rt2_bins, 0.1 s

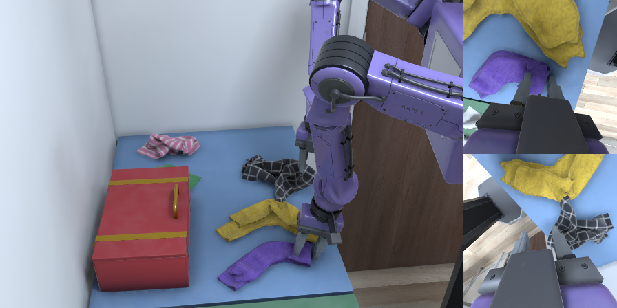R 354 -107 119, 0 -1 -100, 96 -28 0, 48. L 367 89 19, 23 1 -97, -97 -2 -23, 36. Base. Camera 435 950 890, 10 -82 -57, -99 -11 -2

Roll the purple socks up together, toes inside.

0 128 128 128 128 128 128 124 129 128 128 128 127 128 177 128 128 128
